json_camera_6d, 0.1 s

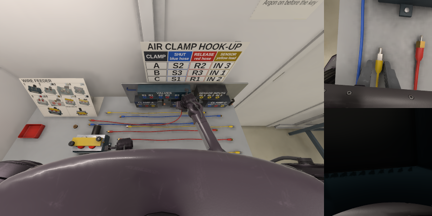R 151 4 824, 0 23 97, 100 1 0, 12. L -248 286 716, -30 47 83, 0 -87 50, 22. Base. Head 0 60. Camera 778, 0 -50 -87
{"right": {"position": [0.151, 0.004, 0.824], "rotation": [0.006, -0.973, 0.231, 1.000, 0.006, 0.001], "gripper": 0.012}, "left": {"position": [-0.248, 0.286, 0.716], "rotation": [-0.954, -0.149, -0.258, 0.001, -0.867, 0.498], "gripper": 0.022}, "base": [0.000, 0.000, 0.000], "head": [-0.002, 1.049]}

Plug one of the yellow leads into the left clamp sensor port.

{"right": {"position": [0.152, 0.004, 0.823], "rotation": [0.006, -0.973, 0.232, 1.000, 0.006, 0.001], "gripper": 0.028}, "left": {"position": [-0.248, 0.287, 0.717], "rotation": [-0.955, -0.150, -0.257, 0.002, -0.866, 0.499], "gripper": 0.000}, "base": [0.000, 0.000, 0.000], "head": [-0.004, 1.046]}
